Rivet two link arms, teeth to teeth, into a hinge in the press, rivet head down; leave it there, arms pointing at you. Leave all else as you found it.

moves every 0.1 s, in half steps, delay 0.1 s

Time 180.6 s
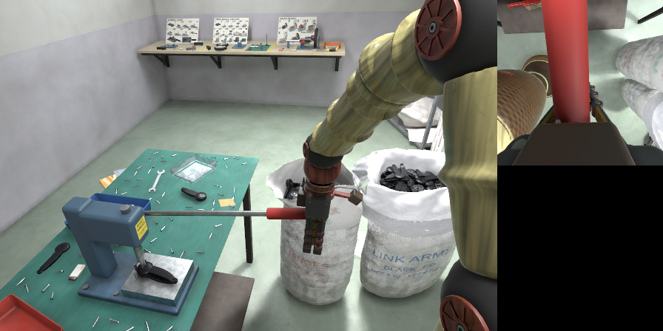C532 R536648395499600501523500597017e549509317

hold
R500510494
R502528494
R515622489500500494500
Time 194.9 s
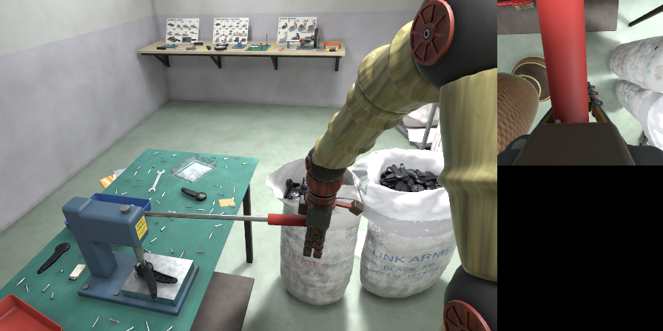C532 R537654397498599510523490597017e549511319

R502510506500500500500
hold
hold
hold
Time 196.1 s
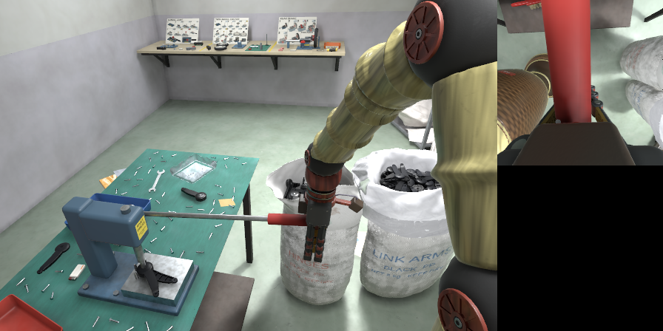C532 R537653394498600499523501597017e548511321

R504552496
R513654491499500492500
R515674485
R500510504500500500500
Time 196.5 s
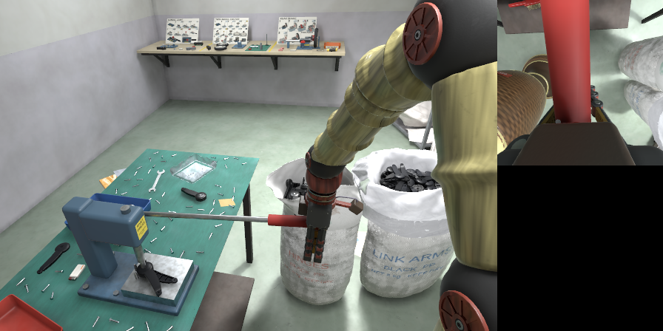C532 R536653395497600501523500597017e548511322

R500504506
hold
hold
hold
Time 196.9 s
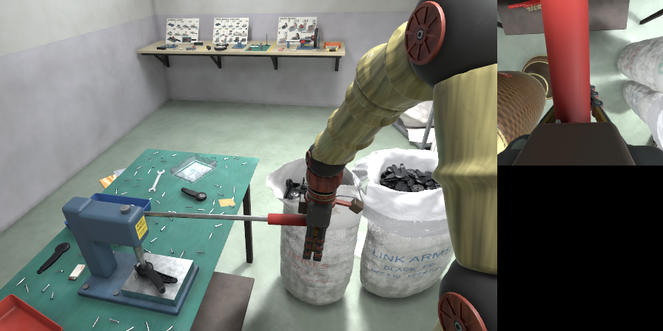C532 R536653395497600502523498597017e549511320

hold
R514622493494500496500
R521698484491498493500
R502506504500500500500
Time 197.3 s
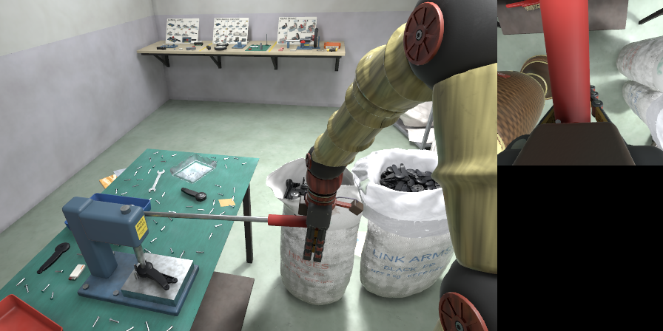C532 R536654395497600504523497597017e549511321

hold
hold
hold
hold
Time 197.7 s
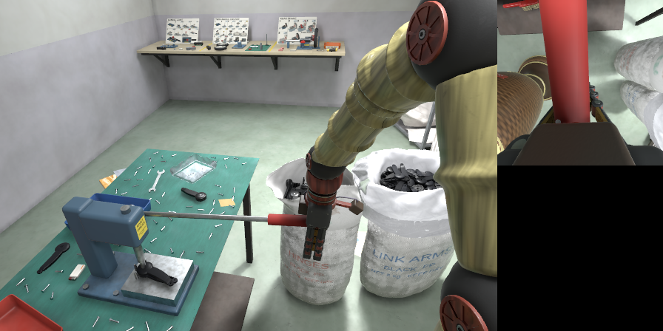C532 R536654396497600506523495597017e549511320

hold
R513618489490500499500
R520700478486498495500
R502506504500500500500
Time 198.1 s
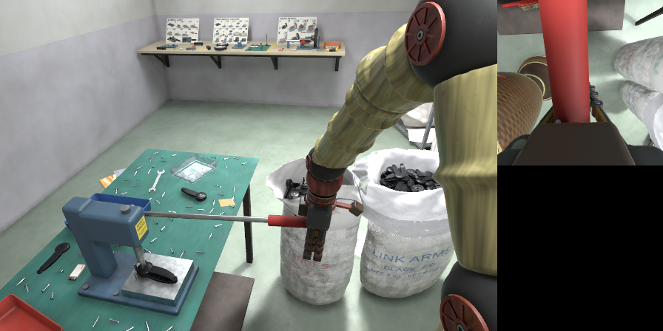C532 R537654396497600506523495597017e549511321

hold
hold
hold
hold
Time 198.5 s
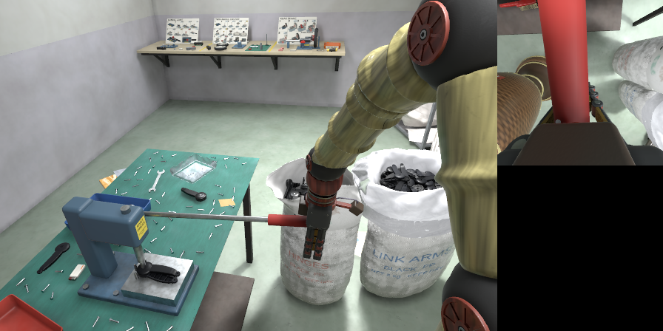C532 R537654397498600508523493597017e549511319

hold
R511612487488500499500
R520700474482498495500
R502506504500500500500
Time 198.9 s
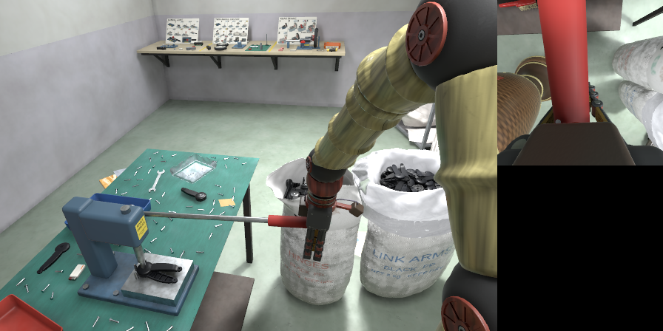C532 R537655397497600508523493597017e549511320

hold
hold
hold
hold
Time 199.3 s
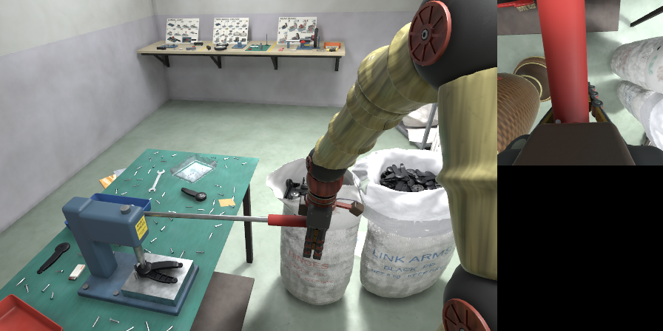C532 R537654397498600509523491597017e549511319

hold
R511608485488500499500
R520700472478498496500
R502504504500500500500
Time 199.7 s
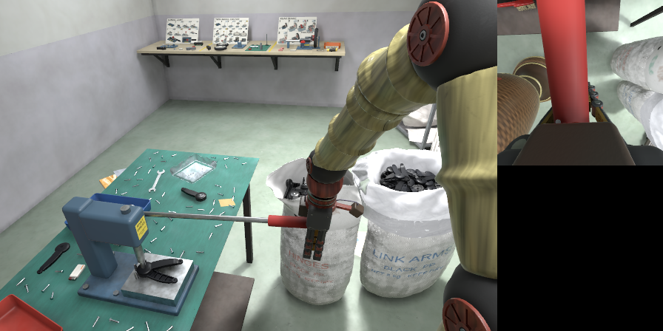C532 R537655397497599510523491597017e549512320

hold
hold
hold
hold
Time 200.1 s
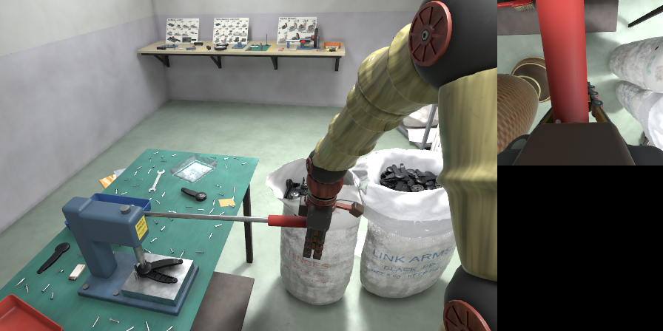C532 R537654398498599511523490597017e549511319

R501512486484498497500
R500512472474498496500
R498510476480498496500
hold
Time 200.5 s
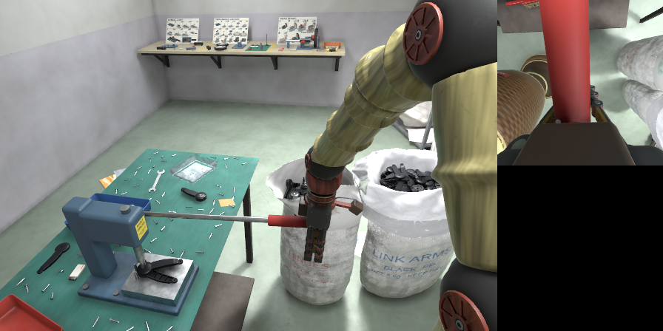C532 R537655395498600501523500597017e548511321

R498510494496500496500
hold
R500528496
R507622491500500494500
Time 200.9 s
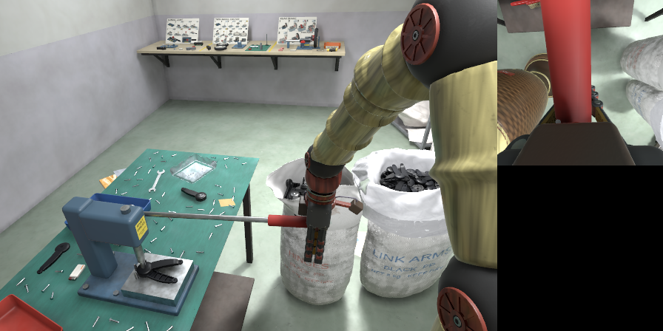C532 R537655394498600499523501597017e548512322

R513694485499498492500
R502510502500500500500
hold
hold
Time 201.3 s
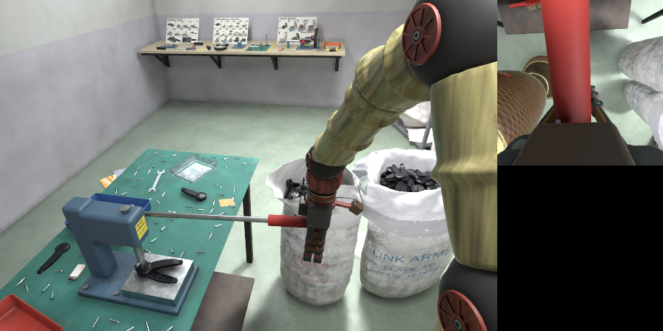C532 R536654395497600502523499597017e549512322

hold
R502512500496500498500
R504530498
R511622491494500496500
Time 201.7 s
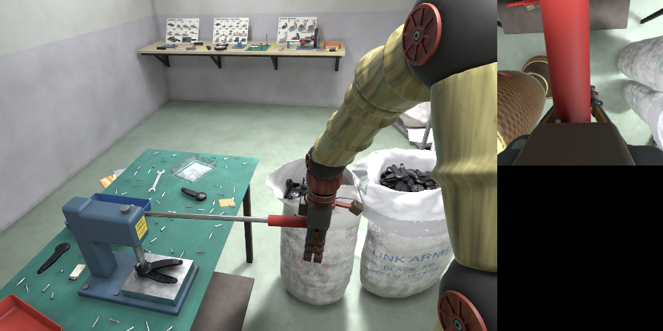C532 R537655395497600502523498597017e549512321

R519694483491500493500
R502510504498500500500
hold
hold
